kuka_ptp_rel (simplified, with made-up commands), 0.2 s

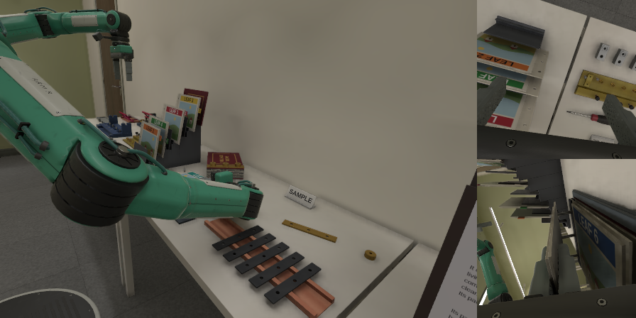R joints 28 55 -48 69 -26 76 -22, 560 -342 68, 11 99 -10, -2 -10 -99, 5. L joints 111 44 -99 108 106 -91 62, 543 197 363, 0 0 -100, 0 100 0, 110. Torso joints 692. Base. Camera 97 -930 395, 69 66 -31, 71 -71 6

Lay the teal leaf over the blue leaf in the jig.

R: PTP_REL {A1 0.17, A2 0.39, A3 -0.32, A4 0.56, A5 -0.69, A6 -0.71, A7 0.45}
R: GRIP(0.2)
